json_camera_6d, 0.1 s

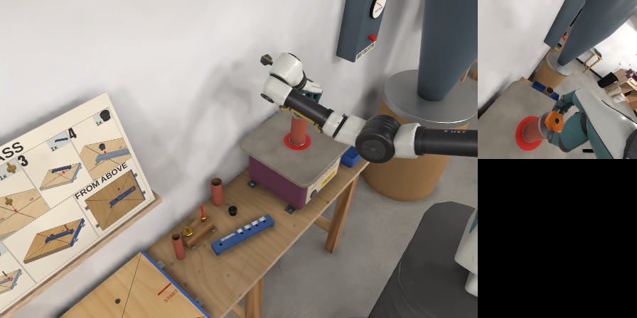R 203 -168 1219, 2 69 72, 77 -47 44, 33, tips 15 22 124, 24 70 125, 6 69 125, -10 44 56, -22 42 51. Base. Camera 1099, -2 -70 -72
{"arm": {"position": [0.203, -0.168, 1.219], "rotation": [-0.642, -0.545, 0.539, 0.766, -0.472, 0.436], "gripper": 0.033, "thumb": [0.015, 0.022, 0.124], "index": [0.024, 0.070, 0.125], "middle": [0.006, 0.069, 0.125], "ring": [-0.010, 0.044, 0.056], "little": [-0.022, 0.042, 0.051]}, "base": [0.000, 0.000, 0.000]}

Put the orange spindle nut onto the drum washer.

{"arm": {"position": [0.202, -0.168, 1.220], "rotation": [-0.652, -0.532, 0.540, 0.758, -0.478, 0.444], "gripper": 0.020, "thumb": [0.015, 0.021, 0.124], "index": [0.024, 0.071, 0.125], "middle": [0.007, 0.070, 0.125], "ring": [-0.010, 0.044, 0.056], "little": [-0.022, 0.042, 0.051]}, "base": [0.000, 0.000, 0.000]}
